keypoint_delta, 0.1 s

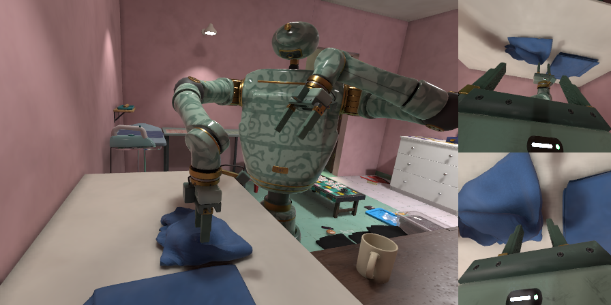R -42 299 492, -1 100 5, 32 5 -94, 48. L 169 75 638, -48 86 -14, 28 0 -96, 110. Base. Camera 1227, 2 22 97, 100 -7 0

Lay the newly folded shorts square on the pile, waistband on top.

R495482502502500499502499499 L500500500 B500500500
